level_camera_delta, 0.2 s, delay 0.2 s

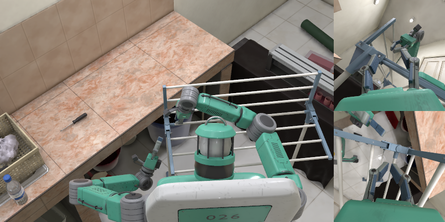R -7 1584 1187, -23 96 17, -11 -20 97, 7. L -97 1674 1133, 39 -71 58, -7 -65 -76, 55. Base. Camera 1821, -3 79 62, 100 4 0

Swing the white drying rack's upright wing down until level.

R509471505529497501501 L507498476468513509500 B500500500
